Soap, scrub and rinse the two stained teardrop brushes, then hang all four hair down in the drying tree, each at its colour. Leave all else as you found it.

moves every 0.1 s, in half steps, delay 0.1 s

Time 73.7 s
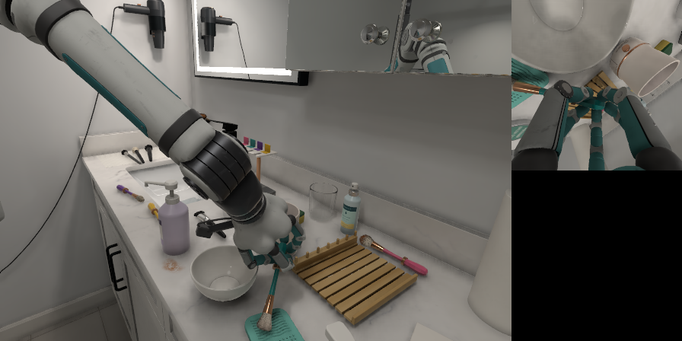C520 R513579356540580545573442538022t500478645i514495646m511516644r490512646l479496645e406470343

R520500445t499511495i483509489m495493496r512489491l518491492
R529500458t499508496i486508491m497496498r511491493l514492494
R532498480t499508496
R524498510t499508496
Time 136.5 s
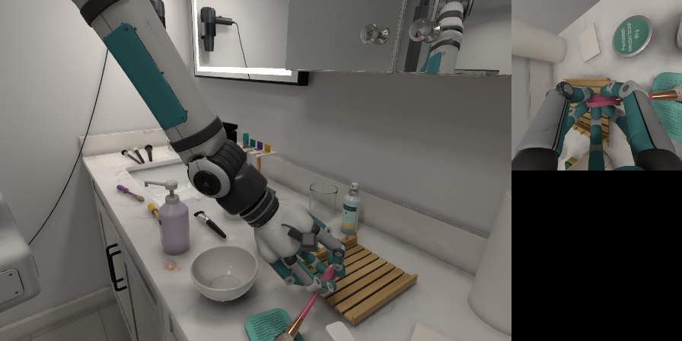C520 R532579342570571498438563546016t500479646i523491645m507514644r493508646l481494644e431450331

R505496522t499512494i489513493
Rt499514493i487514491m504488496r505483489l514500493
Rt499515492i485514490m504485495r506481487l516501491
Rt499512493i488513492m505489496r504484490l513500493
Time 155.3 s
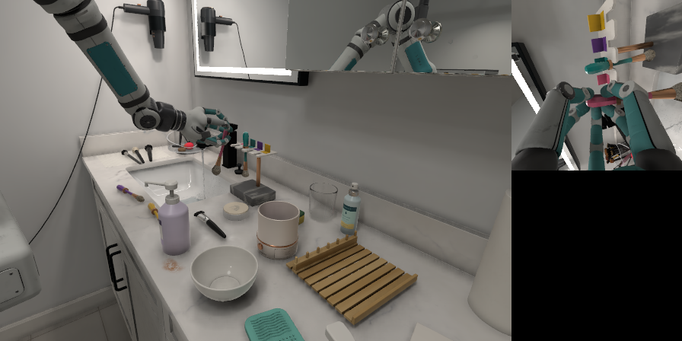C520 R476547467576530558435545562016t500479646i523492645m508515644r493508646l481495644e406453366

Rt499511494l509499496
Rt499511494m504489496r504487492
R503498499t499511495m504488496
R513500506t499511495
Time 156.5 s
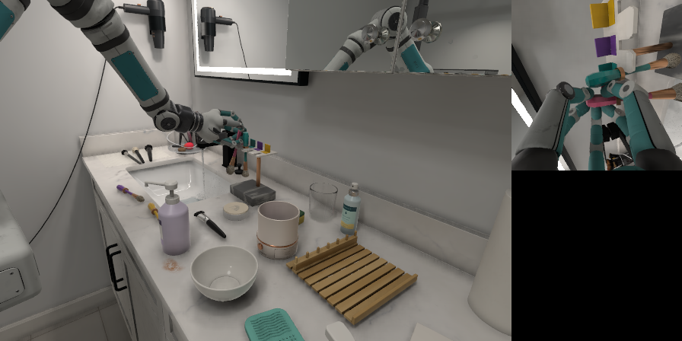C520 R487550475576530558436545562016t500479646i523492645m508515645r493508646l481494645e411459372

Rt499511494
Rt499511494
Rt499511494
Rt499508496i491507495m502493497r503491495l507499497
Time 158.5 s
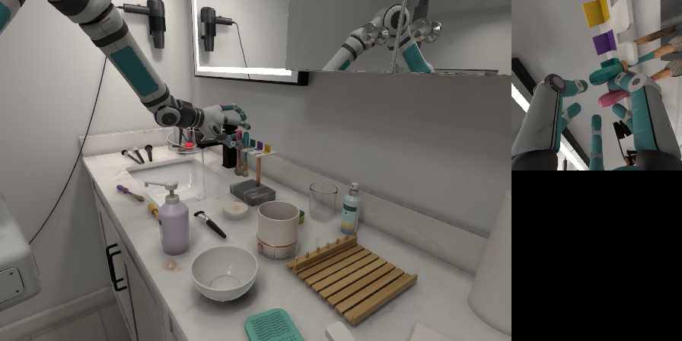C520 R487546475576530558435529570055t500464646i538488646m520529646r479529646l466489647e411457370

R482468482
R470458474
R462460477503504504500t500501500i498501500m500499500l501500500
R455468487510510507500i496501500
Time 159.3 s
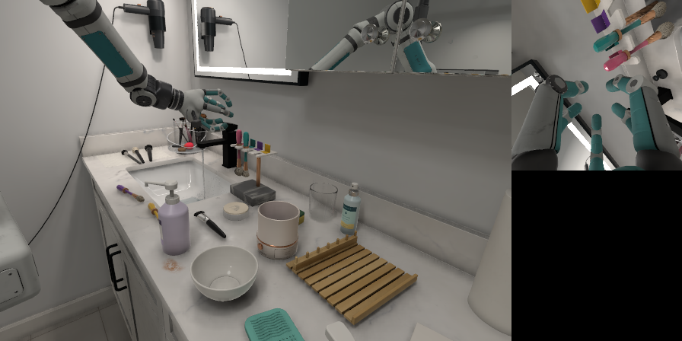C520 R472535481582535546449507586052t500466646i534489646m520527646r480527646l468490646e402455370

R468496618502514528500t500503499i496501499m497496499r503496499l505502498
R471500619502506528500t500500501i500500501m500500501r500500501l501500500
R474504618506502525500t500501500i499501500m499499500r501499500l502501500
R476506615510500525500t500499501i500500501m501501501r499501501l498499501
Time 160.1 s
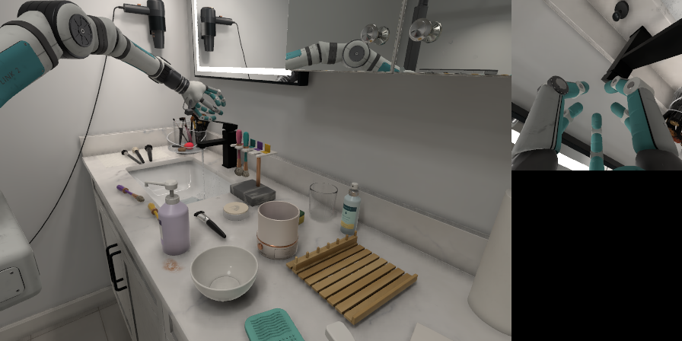C520 R461539529567557547456480588049t500467647i531490647m519526647r481526647l469490646e403488400

R495500529510496507500
hold
R501496498
R502496496
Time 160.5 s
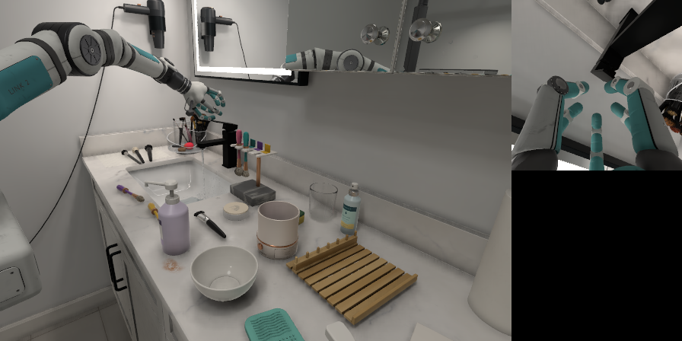C520 R460539534565557550456475586050t500467647i531490647m519526647r481526647l469490646e403492401

hold
hold
hold
hold
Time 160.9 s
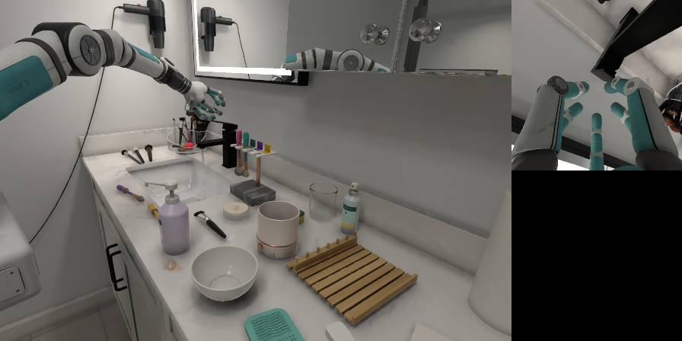C520 R460539534565557550456475586050t500467647i531490647m519526647r481526647l469490646e403492401

hold
hold
R500506496
R500516496
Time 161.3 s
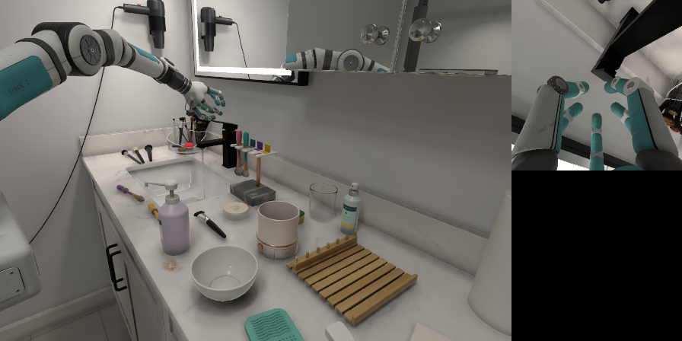C520 R460540534565557550456475586050t500467647i531490647m519526647r481526647l469490646e403492401

R500524496
R502528496
R504530497i503499501
R504526497i504499501
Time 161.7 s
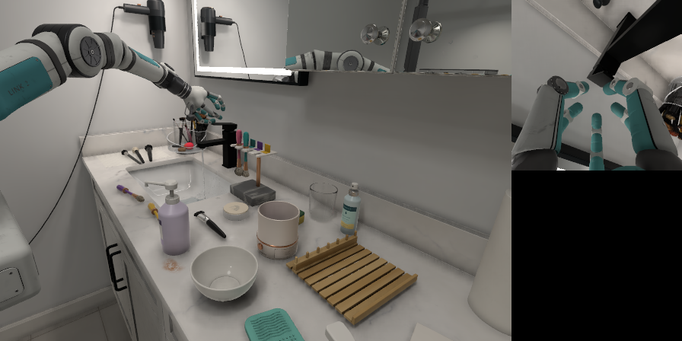C520 R460545534564557550456474586050t500467647i529490646m519526647r481526647l469490646e403494402

R502516496i504499501
Ri507499502
Ri509498503
Ri510497503
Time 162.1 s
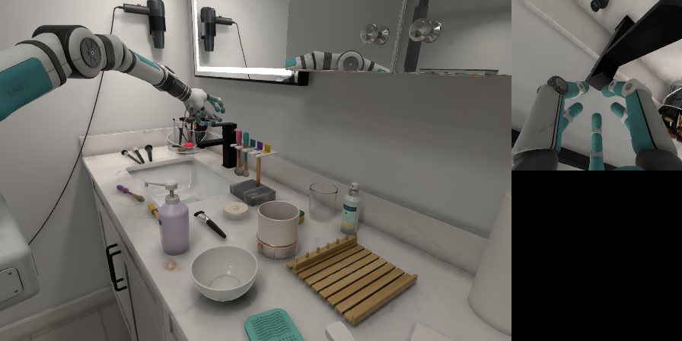C520 R459546533564558550456474586050t500467647i525492645m519526647r481526647l469490646e403494402

R503508499i512497504
R500496496i513497504
R492486489500500500500i514496504
R475486474496500505500i512496503
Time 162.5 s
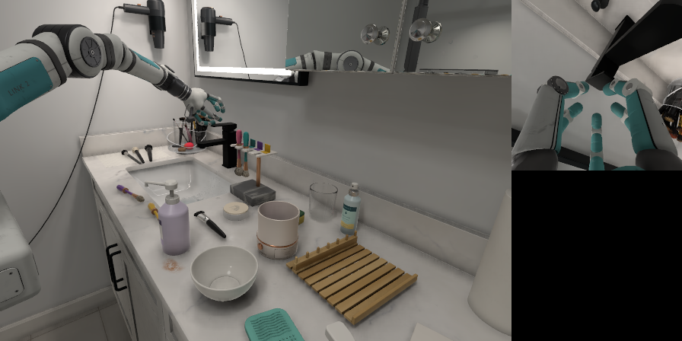C520 R459545533564558550456475586050t500467647i532490647m519526647r481526647l469490646e403492401

R456492459492500512500i509497502
R435510442489500519500i504498501
R419530428485500526500i496501499
R412542420482500529500i493502498
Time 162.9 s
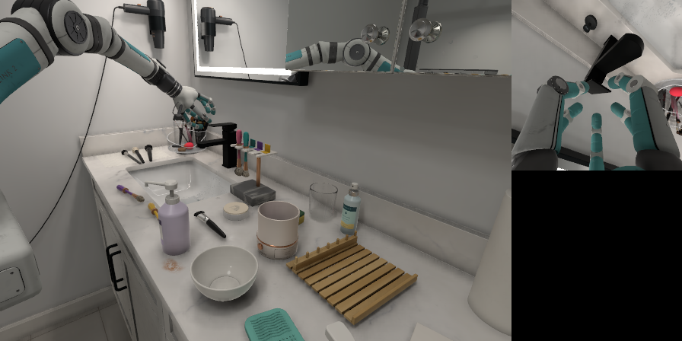C520 R446548522556570545459476588050t500467647i539488649m519526647r481526647l469490646e399479395

R410546419481500531500i493502498
R410550419480504532500
R409554421480506532500
R411556422478506532500
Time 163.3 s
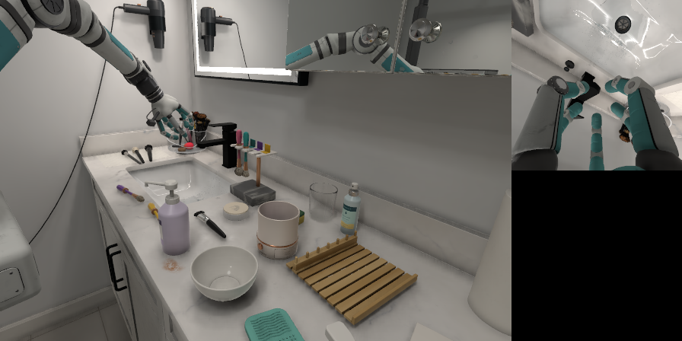C520 R426559505539586534466480592050t500467647i532490647m519526647r481526647l469490646e395470388

R413556422476504531500i499500500
R412558424476502531500
R412560424477502529500
R410560423478500527500
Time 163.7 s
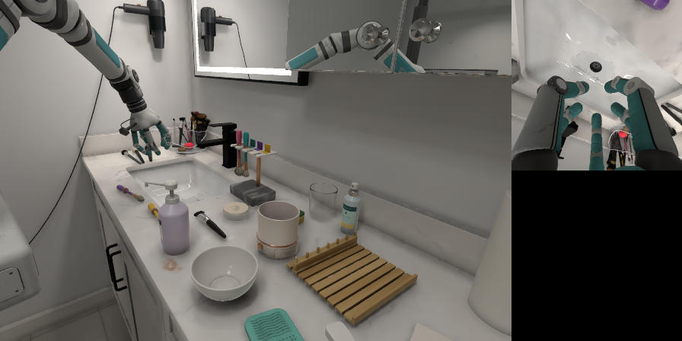C520 R407573488521596518471488595050t500467647i532490647m519526647r481526647l469490646e392467385

R411558426479498525500
R418554431480498524500
R425550439481498520500
R445538453486498515500
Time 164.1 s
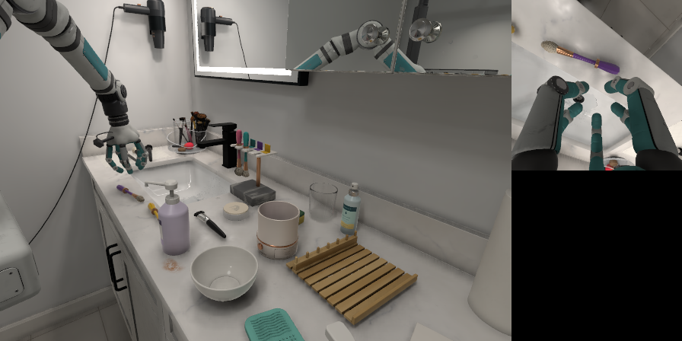C520 R388585473505600504471497596050t500467647i531490647m519526647r481526647l469490646e388466385

R464522469492498512500
R483508485
R496502494499500502500
hold
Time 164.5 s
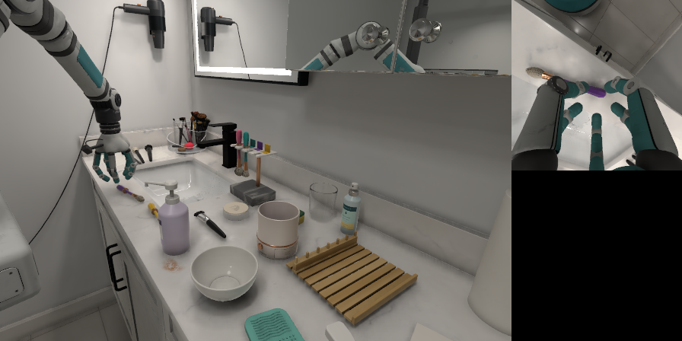C520 R383588469500600500471500596050t500467647i531490647m519526647r481526647l469490646e387467385

hold
R500508500
R499522502500502500500
R501536503
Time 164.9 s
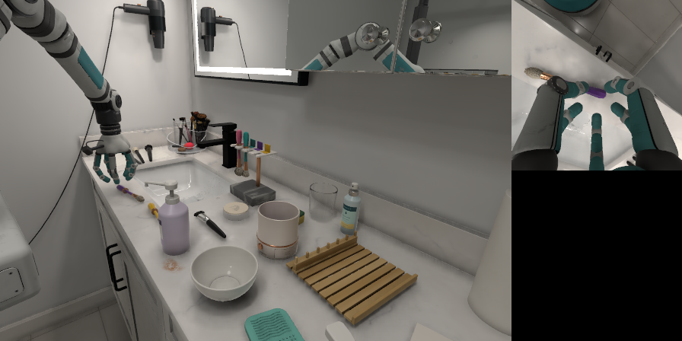C520 R383591470500600500471500596050t500467647i531490647m519526647r481526647l469490646e387468386

R501542503t500502500i498501500m498498500r502498500l501501500
R500534500t500506500i495502500m497495500r504495500l504502500
R499524497i495502500m497495500
R499510497t500506500i494502500m496495500r504495500l505501500
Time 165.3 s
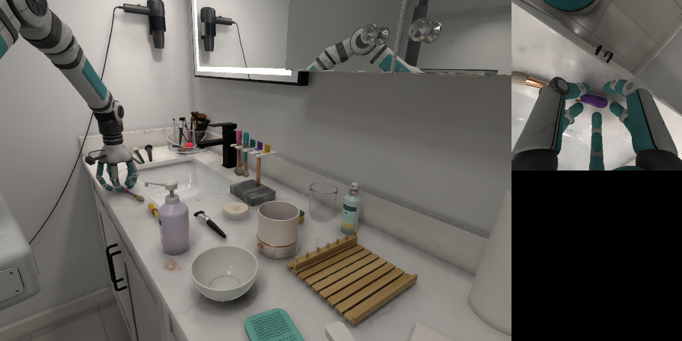C520 R383598471500600500472500596041t500472647i528491647m517523647r484523647l472491647e387472390

Rt500506500i494502500m496495500r504495500l505501500
Rt500505500i494502500m496495500r503495500l505501500
Rt500501500i494502500m499499500r504495500l505501500
Ri494502500r504495500l500500499
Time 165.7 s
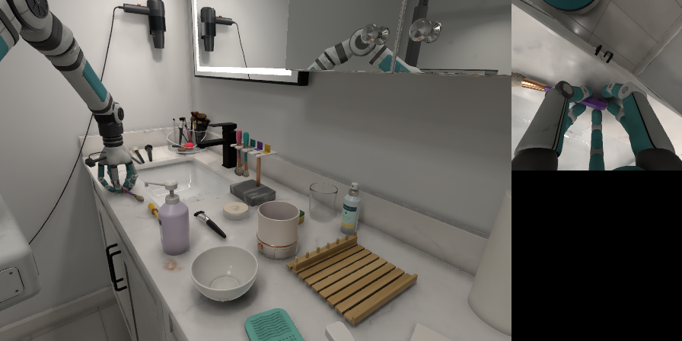C520 R383599471500600500472500596031t500476647i522493647m514520648r487517647l475492647e387473390

Ri494502499r504495499
Ri494502499r504494499l499499499
Ri494502499m500499499r504494499
Rt500504498i497501498m497496498r502496498l503501499
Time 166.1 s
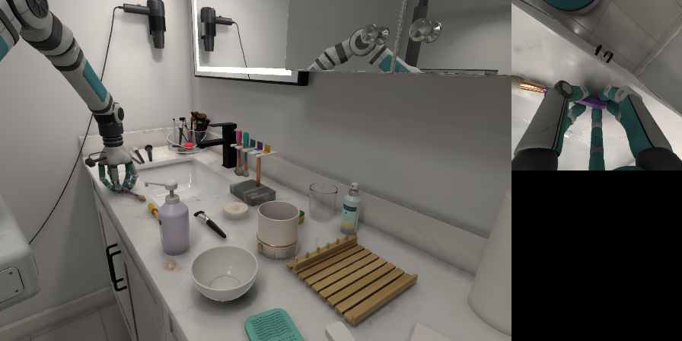C520 R383599471500600500472500596028t500475647i517494647m514520647r490513648l474492646e387473390

Rt500510496i489504494m492489494r507490493l511503496
Rt500515493i482507488m488483490r512485487l519506491
R502496496t500515492i480508486m488483488r514483485l520505489
R506486496498496499500t500512494i485508490m491488492r513487489l515501493
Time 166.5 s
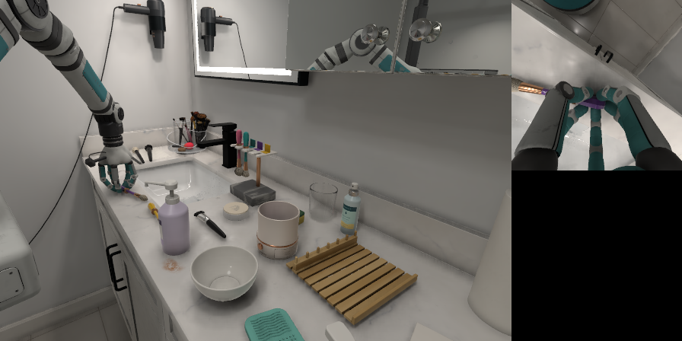C520 R383599470500600500472500596021t500478646i513492646m511515645r490510646l479497644e387472390

R512476493497488496500t500509496i489509493m493492495r512491492l509495497
R531476486492466489500i489510492m493493495l509493497
R552480481483442481500i489511492
R569482478474426476500t500511495i488511491m492492494r514491491l511493496
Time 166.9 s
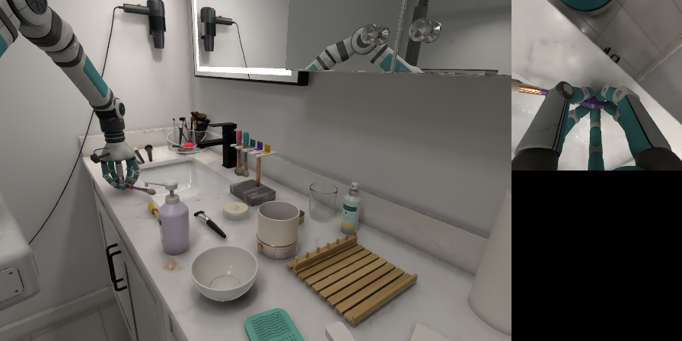C520 R390595468508599494449509586021t500478646i513493646m511515645r490510646l479497644e388471389

R576484472468420474500t500512494i486512490m491490494r515489490l513493495
R578482471464418474500t500514493i484513488m490489492r517488488l515493493
R580480472459418474500t500514492i484513487m490488491r517487486l517493492
R582478473456420472500
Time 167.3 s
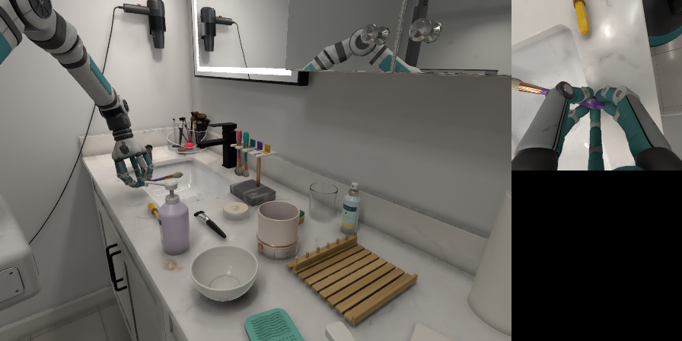C520 R408591463534592482415538537020t500478646i513493645m511515645r490510646l479497644e389473391

R581474475454422471500i484514487r518488487l516492493
R581468479452422470500
R583462480449424469500l516490493
R585458481447426468500
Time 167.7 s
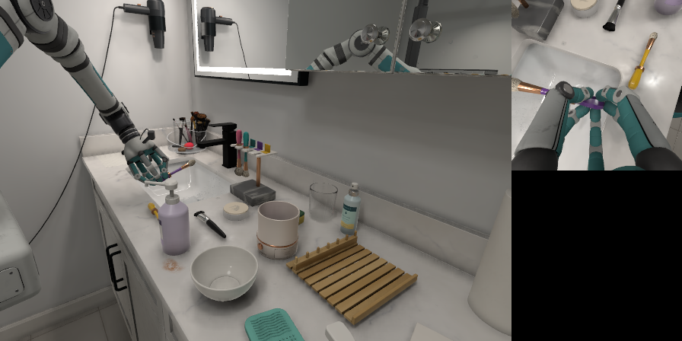C520 R426584458563575480423557471020t500478646i513493645m511514645r490510645l479496644e389473391

R587456482444428469500i484515487m490488491l517489493
R587452484442432468500
R587450484441434467500r519489487
R587448486439434466500
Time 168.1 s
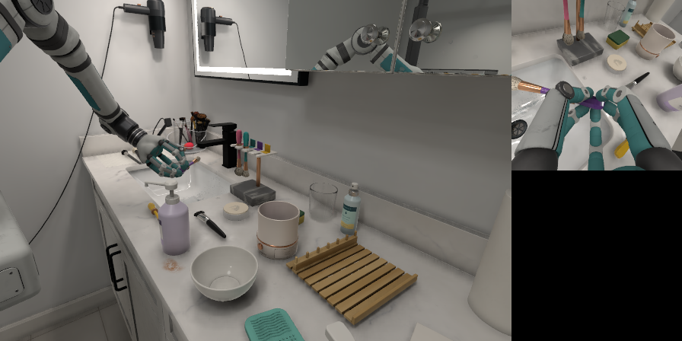C520 R446574456585552491464545418020t500478646i513493645m510515645r490510645l479496644e391470388

R587446486436436467500
R582448486434438466500
R580450485434440466500t499514493i484516487
R577452484433442463500
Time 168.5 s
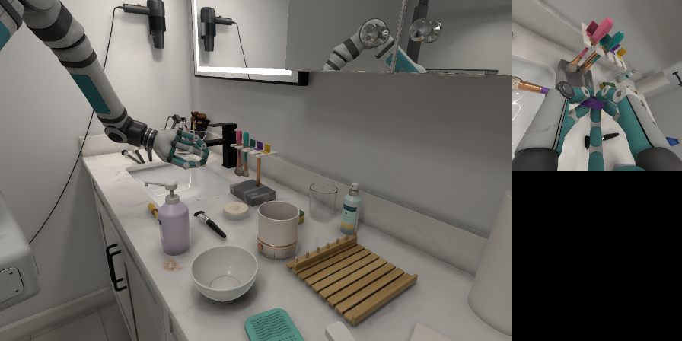C520 R464562454594530514514502401020t500478646i513494645m510515645r490511646l479496644e398464382

R573452482433442463500
R567454481433442463500t499514493r520489487
R562458481436444462500
R555462482440448464500
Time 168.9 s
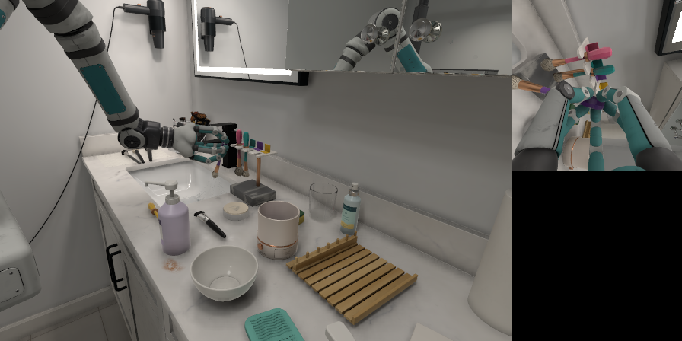C520 R479553452589518542545449427020t500478646i513494645m510515645r490511646l479496644e406457371

R545468484445454467500
R530476488459464474500
R520484492476478482500
R509492495489490490500t499512494i487515489m492490493r518491489l513490495
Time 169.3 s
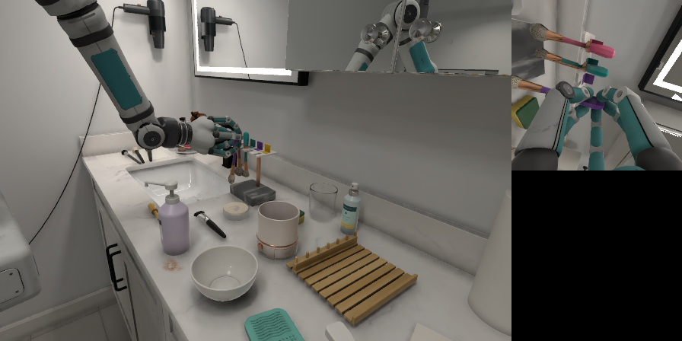C520 R486548450579517559547421460020t500478646i514494645m510515645r491511646l479496645e411453362

Rt499511495i488513491m494492495r516492491l511491496
Rt499510495i489513491r515493491l510491496
R500496496502500501500t499510495i489512491m495492496r515492491
Rt499510495
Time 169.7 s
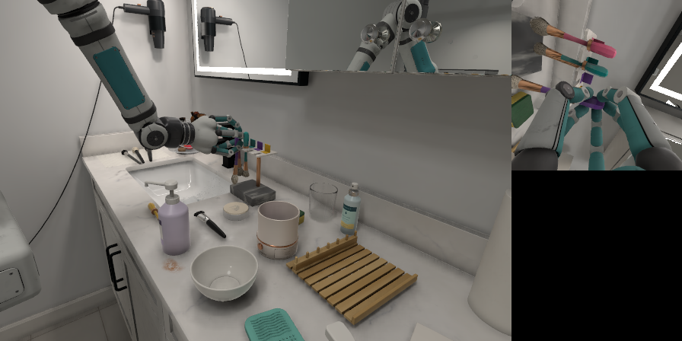C520 R486548450579517559546420462021t500478646i514495645m510515645r491512646l478496645e411452362

R503498499
R510500507
R519500516
R528500520
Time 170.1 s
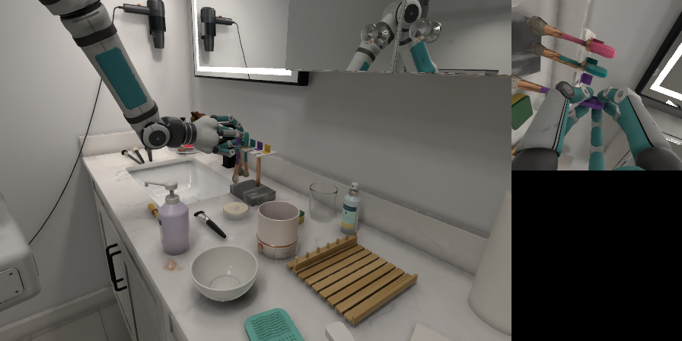C520 R488548452579517559546420462021t500478646i514496645m510515645r491512646l478496645e412453363

R533498525
R533500523
R531500519
R521504512
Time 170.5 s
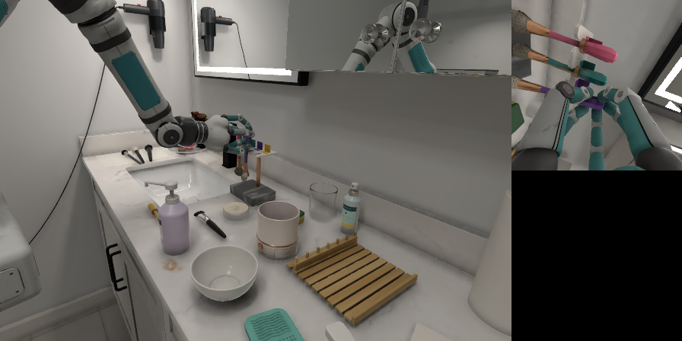C520 R495548458579517559546420462021t500478646i514496645m510515645r491512646l478496645e416456366

R513506506
hold
R503500499
hold
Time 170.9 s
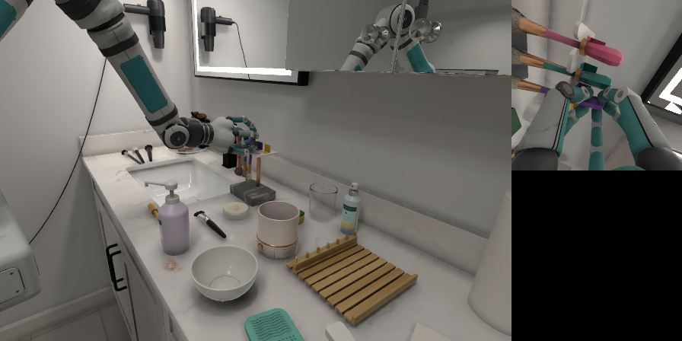C520 R497549459579517559546420462021t500478646i514496645m510515645r491512646l478496645e417458368

hold
R500496496t499509496i490506494m497494497r510491493l508496497
Rt500503499i496503498m499498499r505497498l503497499
R499492497t500499500i501500500m500501500r500501500l500499500
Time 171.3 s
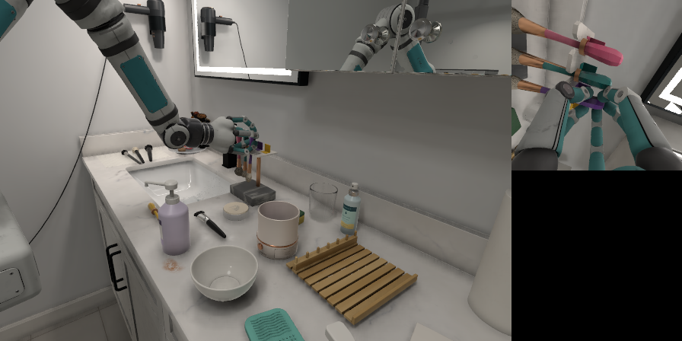C520 R497549459579517559546420462021t500477646i514495646m510515645r491512646l478496645e417458368

R499492497498500499500m500501500l500499500
R499490497496498498500m500501500r500501500l499499500
R500490496496498498500t500500499i501500500m501501500
R502490496497500496500t500498500i503500500m502502500r499502500l498498500
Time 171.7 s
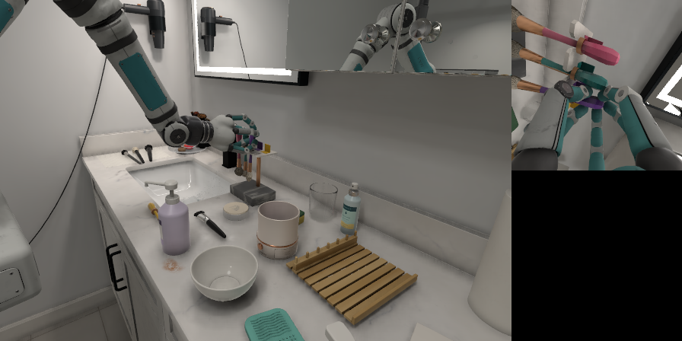C520 R497548459578518560546419464025t500476647i516495646m511516645r490514647l476496645e416457366

R502490496495500496500t500493499i509498500m505506500r495507499l493496500
R502490496495498496500t500489500i514495501m507509501r490513500l488493501
R500492496496498498500t500490500i514495501m507509501r491512500l488494501
R500494496498500499500t500496500l493496501
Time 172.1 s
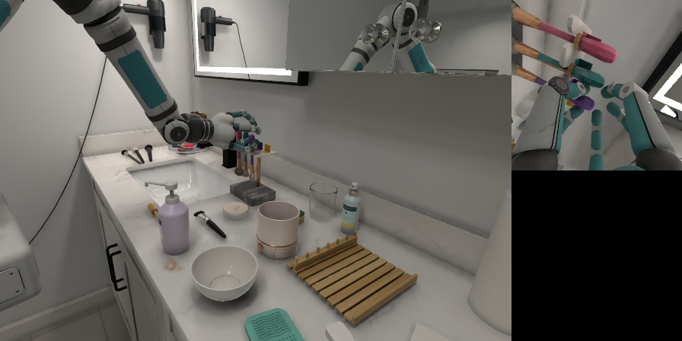C520 R497546459578517560544417467046t500466646i527491646m517524646r483524646l466490646e416456366

Rl499499500
Rt500502500m502502500l502500500
hold
Rl503501500
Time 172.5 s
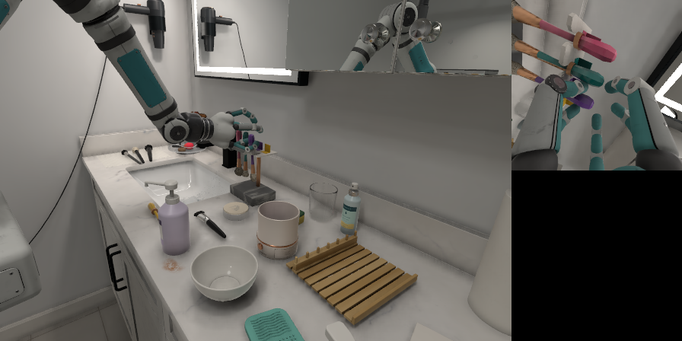C520 R497546459578517560544417467052t500466646i532490647m520527646r480527646l465489646e416456366

R496494494l502501501
R490484489
R482474482
R472466475l501500500
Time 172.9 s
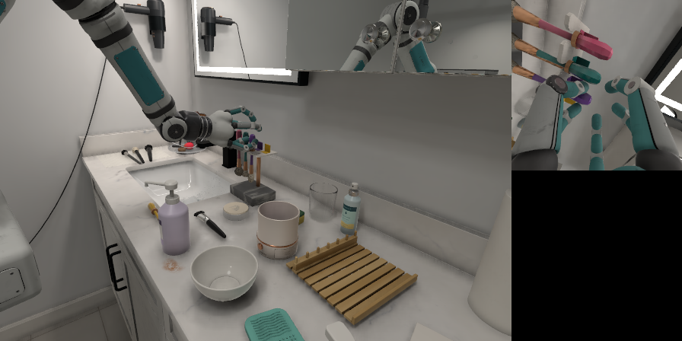C520 R495543457578517560544417467052t500466646i532490647m520527646r480527646l467490647e414454363

R459466469504504506500
R445474467511512519500
R435488469521522535500i499500500l501500500
R431504473531534551500t500503499i494502498m497496499r503496499l506502498
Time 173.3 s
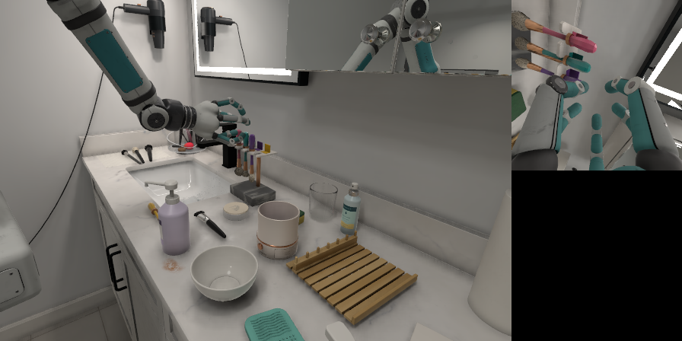C520 R484538451581523554551426456052t500466646i532490647m520527646r480527646l468490647e405448355

R431522478538544560500t500500501i499500500m500500501r500499500l501500500
R431540478538550563500t500501500i498500500m499499500r501498500l503501500
R431556478534552563500i502499501m500501501r499501501l498499501
R430566479531556560500
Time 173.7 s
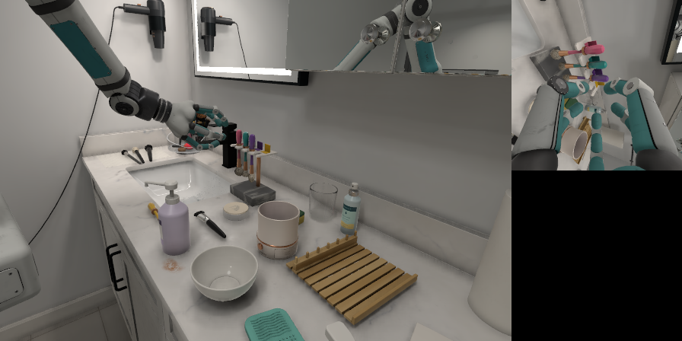C520 R469547446580548536554467422049t500467646i530490646m519526646r481526646l470490647e399446353

R428572479528560558500
R427574480525562559500
R425572481522562560500
R423572480520564561500
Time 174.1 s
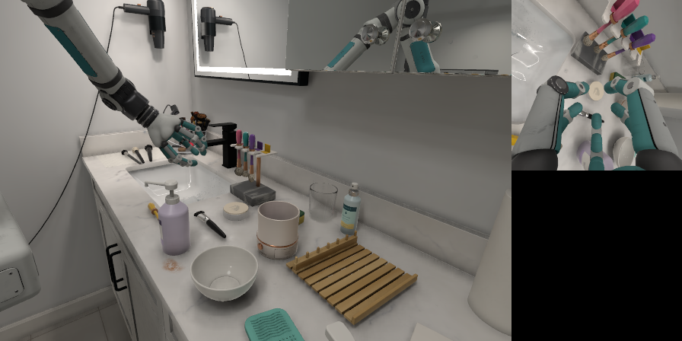C520 R453564441565575514520501402049t500468646i531490647m519527647r481526647l469490647e398448358

R421570484517566561500
R420568486514566562500
R420564486513564564500
R425558486512562559500
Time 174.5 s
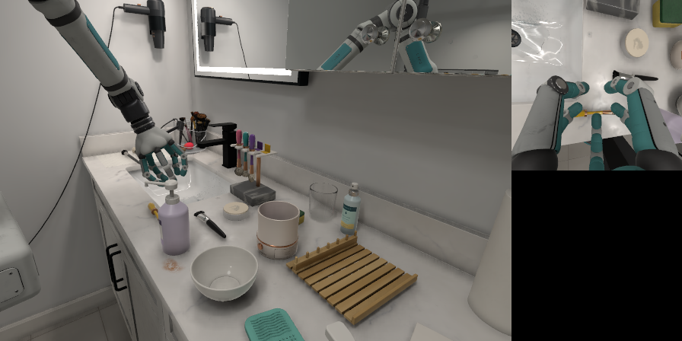C520 R434579438529596500469510405049t500468646i531490647m519527647r481526647l469490647e400451363

R435550488509556551500
R452538493506540538500
R471522495504524524500
R487510494501512512500
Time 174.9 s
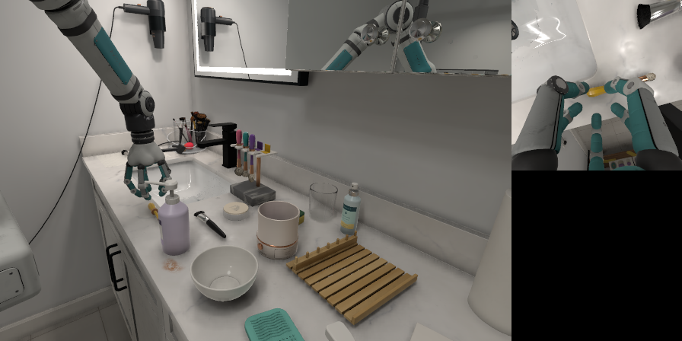C520 R423588437502600500440501420049t500468646i531490647m519527647r481526647l469490647e403453366

hold
hold
R501498498
R501500498
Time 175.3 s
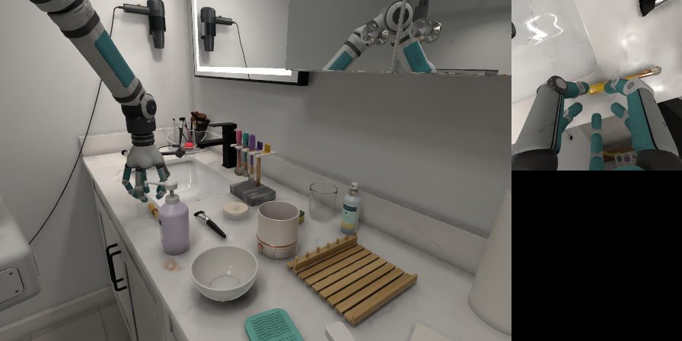C520 R422588436500600500438500421049t500468646i531490647m519527647r481526647l469490647e403453367

R501512498
R500524500
R498536499
R498540499t500501501i498501500m499498500r502498500l502501500
